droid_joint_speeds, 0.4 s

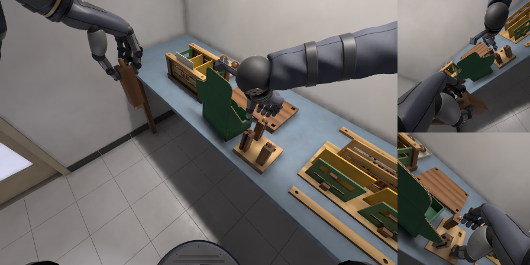R joints 116 31 -120 116 74 -89 128, 509 -175 212, -1 0 -100, 69 -73 0, 48, tips 15 16 124, 21 78 125, 4 79 125, -12 79 122, -28 81 109. L joints 77 43 -35 112 88 -100 14, 471 160 392, 0 0 -100, -66 75 0, 25, tips 15 -25 124, 21 -65 125, 5 -65 126, -12 -59 122, -28 -61 109. Torso joints 684. Base. Head 0 52. Camera 126 0 609, 62 0 -78, 0 -100 0

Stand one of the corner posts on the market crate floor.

[-0.38, -0.13, -0.21, -0.09, -0.37, 0.18, 0.29, 0.50, 0.000, 0.000, 0.000, 0.000, 0.000, 0.000, 0.000, 0.000, 0.000, 0.000, 0.000, 0.000, 0.000, 0.000, 0.000, 0.01, 0.00, 0.00, 0.00, 0.00, 0.00, 0.00, 0.90, 0.000, 0.000, 0.000, 0.000, 0.000, 0.000, 0.000, 0.000, 0.000, 0.000, 0.000, 0.000, 0.000, 0.000, 0.000, -0.002, 0.000, 0.000, 0.000, 0.00, 0.00]
